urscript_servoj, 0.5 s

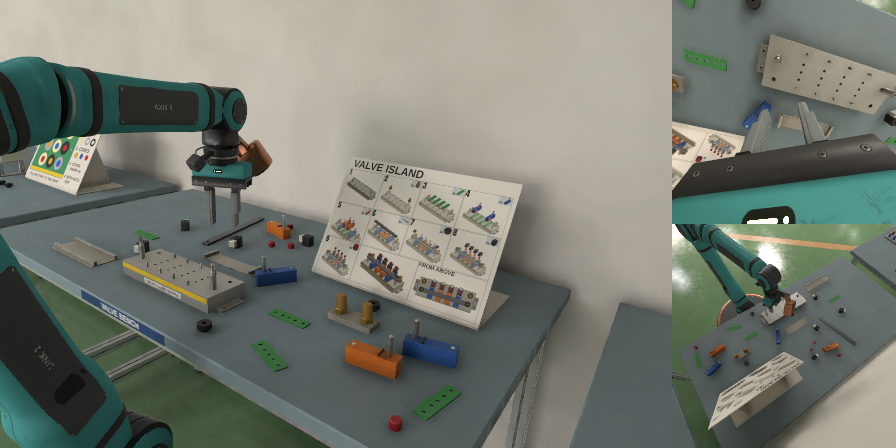R joints -2 -27 122 1 85 -14, 385 12 166, 0 1 -100, -27 96 1, 39. Camera -385 -568 469, 88 37 -31, 40 -92 4
servoj([-0.0271, -0.4641, 2.1213, 0.0124, 1.4842, -0.2521])
rq_move(166)

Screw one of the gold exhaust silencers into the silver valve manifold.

servoj([0.3959, -0.4128, 2.1461, -0.0039, 1.4061, -0.6218])
rq_move(168)
